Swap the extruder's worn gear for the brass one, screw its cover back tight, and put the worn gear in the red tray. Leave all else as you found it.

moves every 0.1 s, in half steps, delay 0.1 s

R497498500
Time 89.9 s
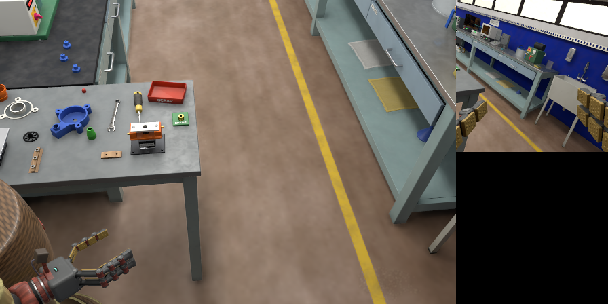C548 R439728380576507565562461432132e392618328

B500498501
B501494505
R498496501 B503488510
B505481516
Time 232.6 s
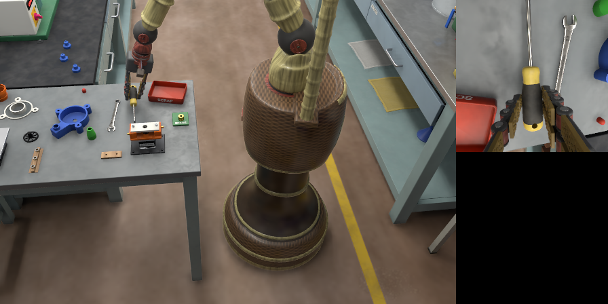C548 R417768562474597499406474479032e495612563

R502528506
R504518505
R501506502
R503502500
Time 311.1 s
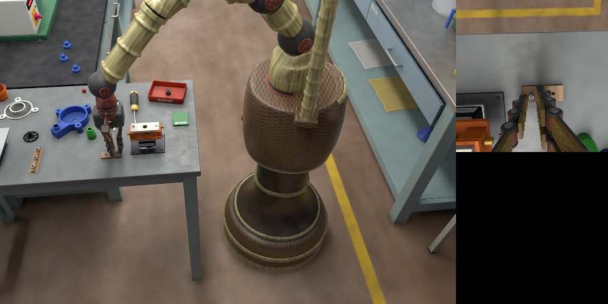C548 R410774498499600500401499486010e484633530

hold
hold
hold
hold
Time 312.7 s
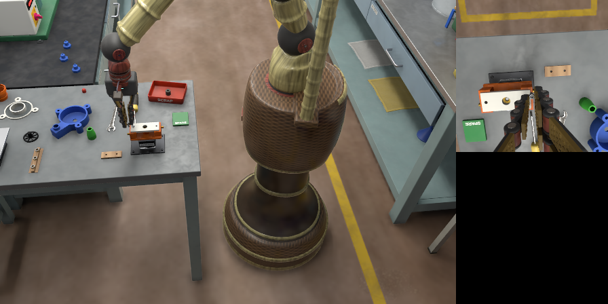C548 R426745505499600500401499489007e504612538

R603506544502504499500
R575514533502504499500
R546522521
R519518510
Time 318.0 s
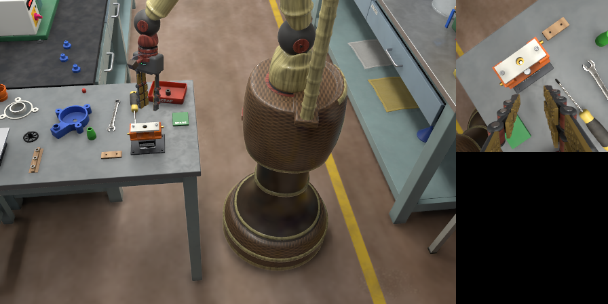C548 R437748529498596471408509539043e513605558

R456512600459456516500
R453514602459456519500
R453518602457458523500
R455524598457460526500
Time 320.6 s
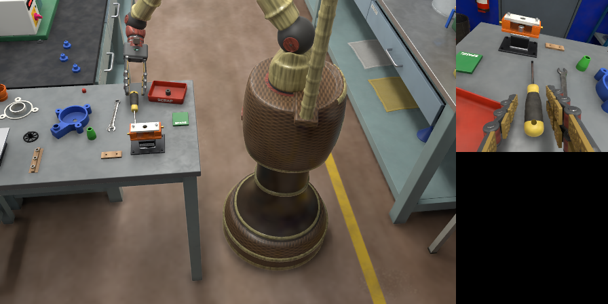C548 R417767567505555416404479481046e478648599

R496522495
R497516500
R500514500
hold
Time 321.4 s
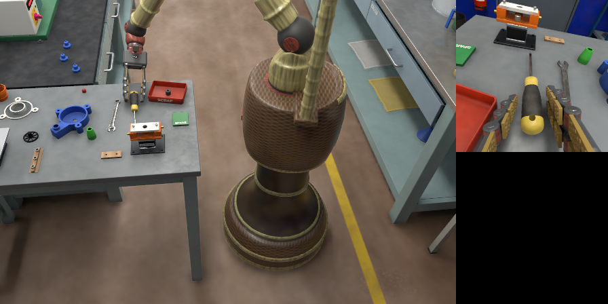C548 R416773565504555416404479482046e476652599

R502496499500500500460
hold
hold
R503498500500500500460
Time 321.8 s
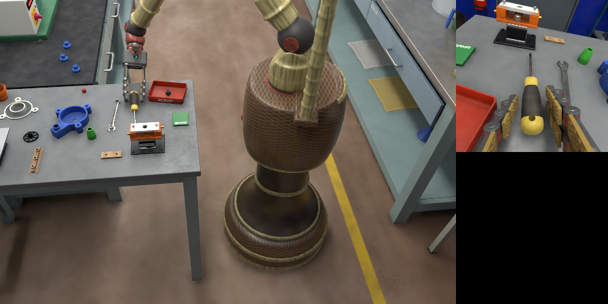C548 R416773565504555416404479482043e476652599

R503498500500500500464
hold
hold
hold
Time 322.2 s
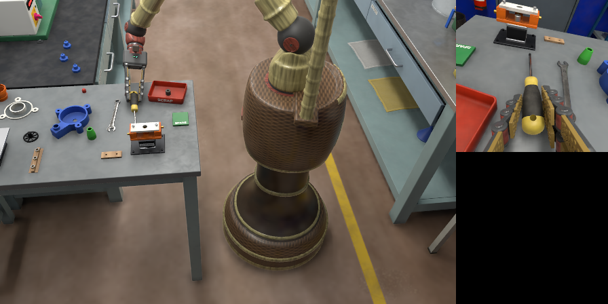C548 R416773565504554416404479482031e476652599

hold
hold
R500472497501498502500
R496444495504494507500
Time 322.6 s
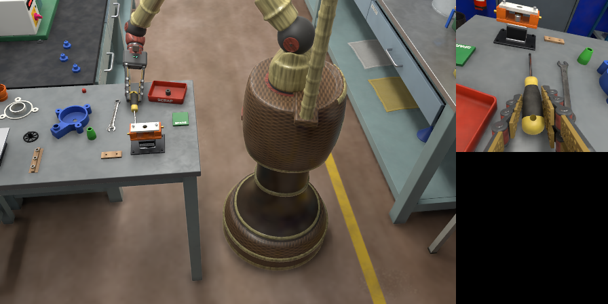C548 R416773565504554416404479482031e476652599

R481412493507482523500
R470396486510468536500
R457386476510456546500
R454386468511450551500
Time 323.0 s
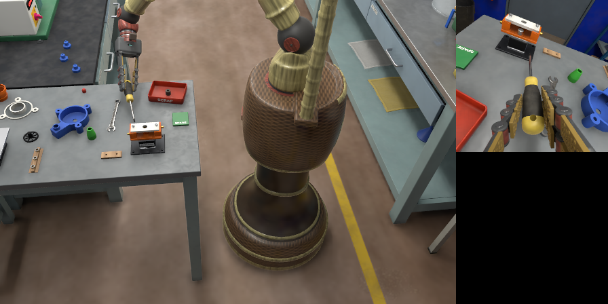C548 R411756564506560420413464467031e480643595

R455394456511442553500
R456396445511436556500
R462404430509428560500
R470410418508422562500
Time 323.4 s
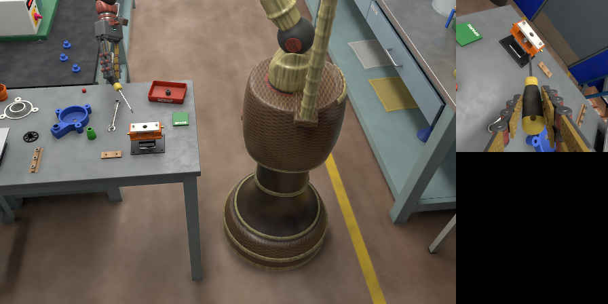C548 R402736555513569429453441434031e482633585

R482422408506416560500
R493428401505412559500
R506436398502408556500
R517440399499406551500
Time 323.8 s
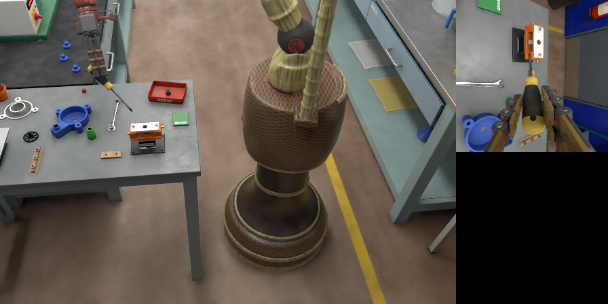C548 R398722536521579442523438425031e483628571

R531450403496404545500
R539454412494402542500
R548460420491400539500
R554464431490398535500
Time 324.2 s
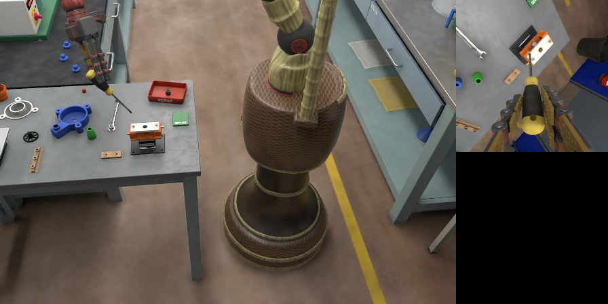C548 R404712517529585457581454464031e486624558

R559470443488398529500
R559474453487396524500
R558478467483396520500
R553480479480394517500
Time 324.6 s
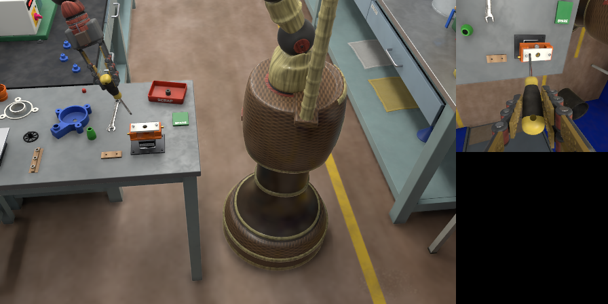C548 R415707505538589473590471532031e490621548

R546482493478394511500
R538488502477394507500
R527498511474398501500
R515510518475404498500
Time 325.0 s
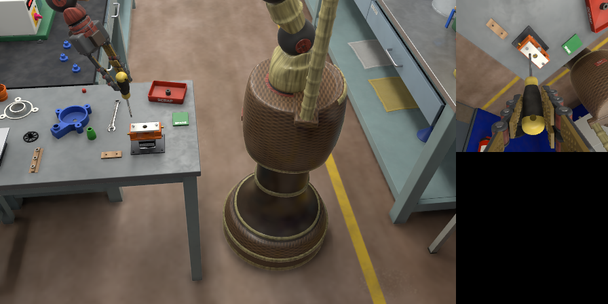C548 R423705504546588489546487588031e492620542

R505520519481422496500
R500524516486446496500
R501514510492472496500
hold
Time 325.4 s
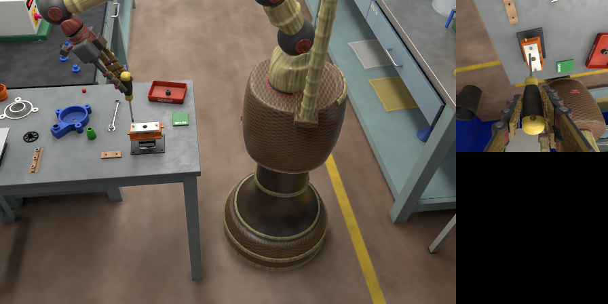C548 R424709506551586501500499600031e488625539

hold
R504496502500500503500
hold
hold
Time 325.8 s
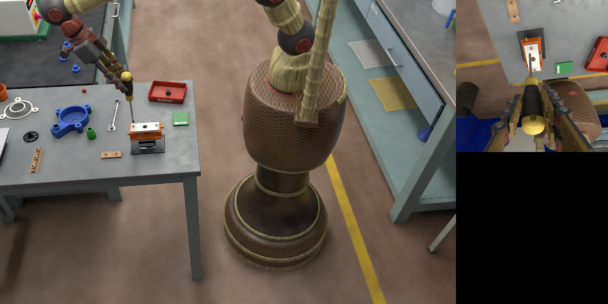C548 R424710507551586501498500600031e488625539

hold
hold
hold
R505496506
R504496507
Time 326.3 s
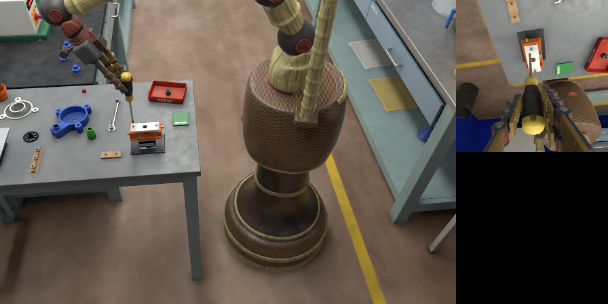C548 R424710507551586501498500600031e488625539

hold
hold
hold
R498500501502500499500
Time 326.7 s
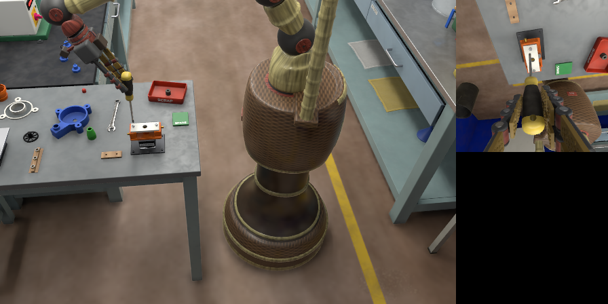C548 R424710507551586501498500600031e488625539

R494504500503500497500
R496508501
R498506501
R503500503
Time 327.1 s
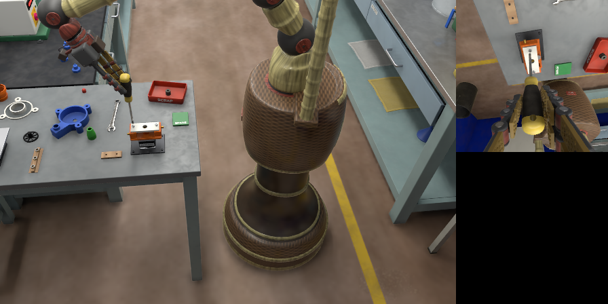C548 R423711507552585502498498600031e486627538

hold
hold
hold
hold
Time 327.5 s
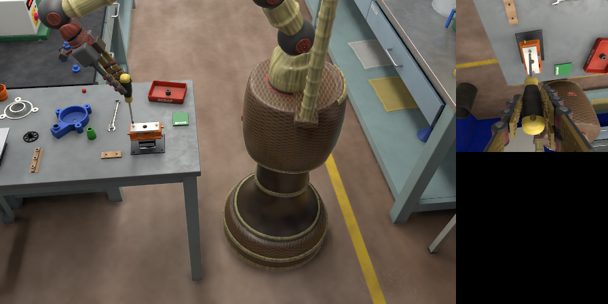C548 R423712507552586502498499600031e486627538

hold
hold
R501498502
R501502502
R501506502
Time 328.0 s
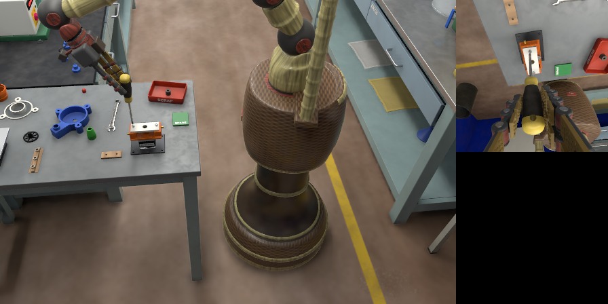C548 R422712507552586502498499600031e486627538

R503506503
R503504503
R503502503
R504500502
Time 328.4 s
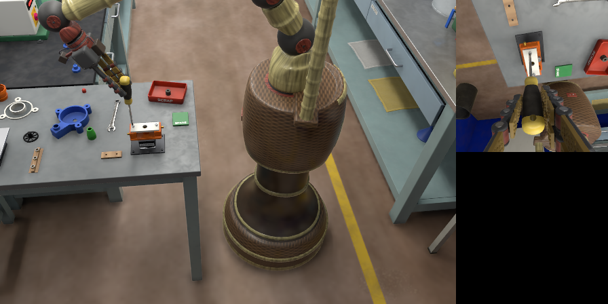C548 R422714507552586502498499600031e486628538

hold
hold
hold
R503500503500500506500
R504502502499498508500
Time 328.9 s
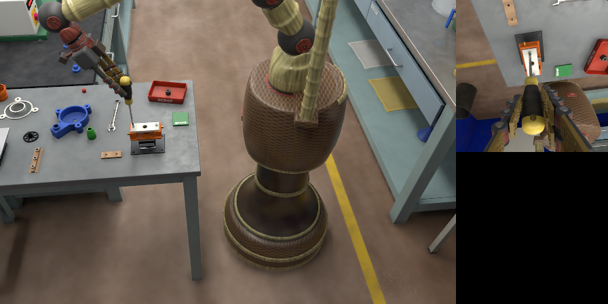C548 R422714507552585503498498600031e485628538

R504502502498496520500
R501500502499494530500
R504498502498494535500
R507498502500494537500
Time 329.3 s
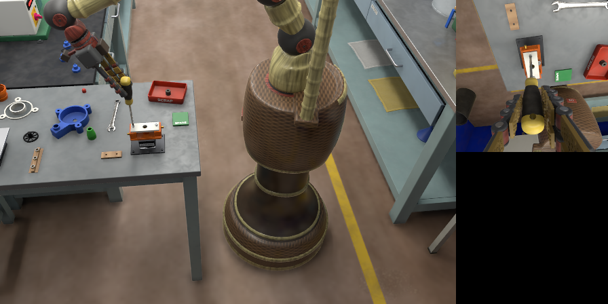C548 R423714507544590503496499600031e491624539

R507498502498492538500
R505498503498492538500
R505498503498492538500
R507498502498494538500
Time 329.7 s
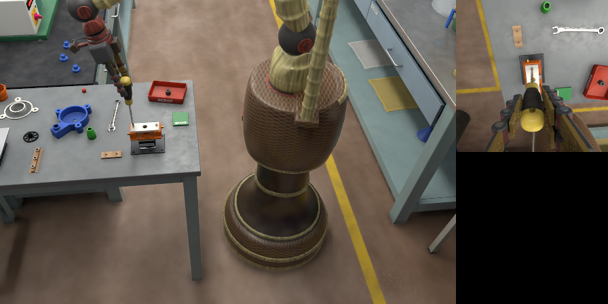C548 R424713507521598502491500600031e505613542

R507500502499494533500
R505500503499496524500
R501500502499498514500
hold
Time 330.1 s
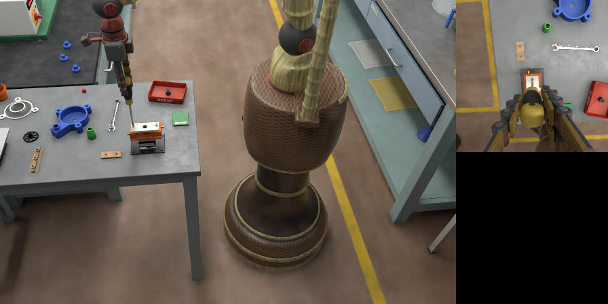C548 R425713507501600501487499599031e517607544

hold
hold
hold
R503502503500500503500
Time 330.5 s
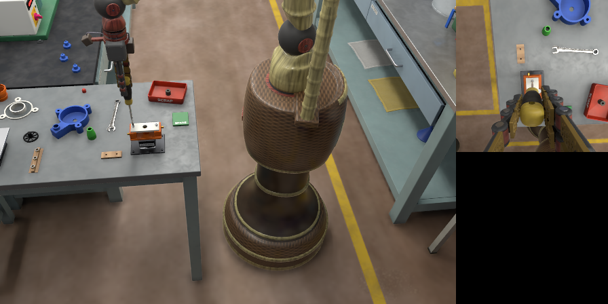C548 R425713507499600501487499599031e518607545

R503504503500506500500
R501504504499538498500
R502504506497576500500
R504506507497608500500
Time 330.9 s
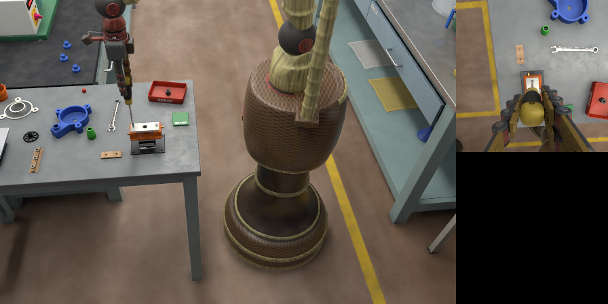C548 R424713507499600501496499600031e518607545

R506506508497622500500
R508506506497628500500
R508506506497630500500
R508506504497630500500
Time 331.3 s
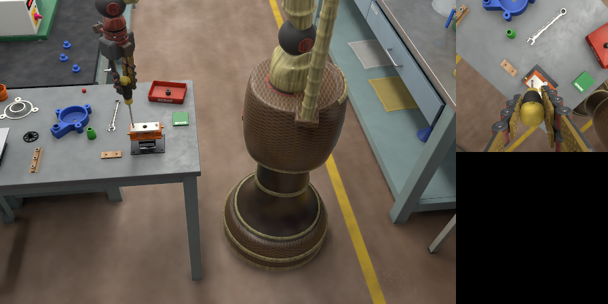C548 R425713508499600501568500574031e518606545

R508506504496630498500
R510506502496630498500
R510506499494630500500
R512506498496628501500
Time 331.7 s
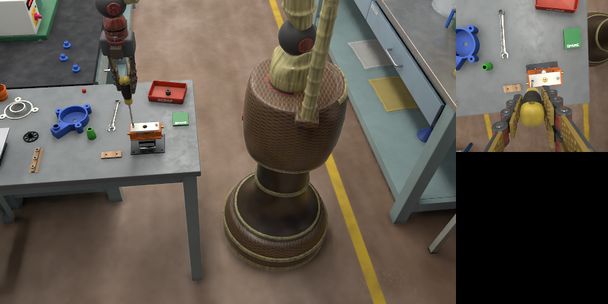C548 R426713509501600502600499494031e518606545

R510506497496626501500
R507506496496610501500
R506506498496586498500
R503506500497550500500
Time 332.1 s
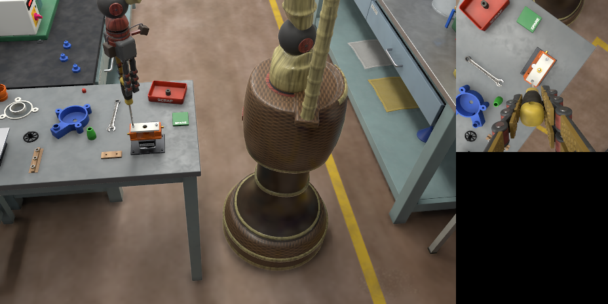C548 R427713508501600502562501422031e519606545

R503506500497522500500
hold
hold
R504506499498536501500
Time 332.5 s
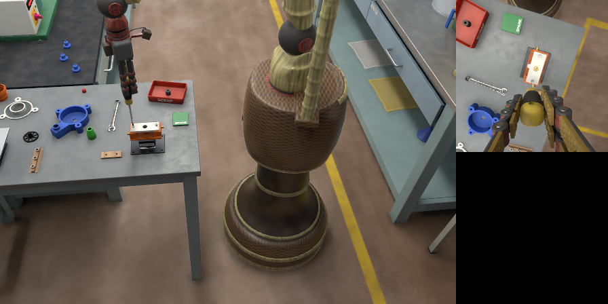C548 R427713508501600501543500410031e519606545

R504506499498574501500
R505506496497602500500
R503506497497612500500
R502506496497618500500
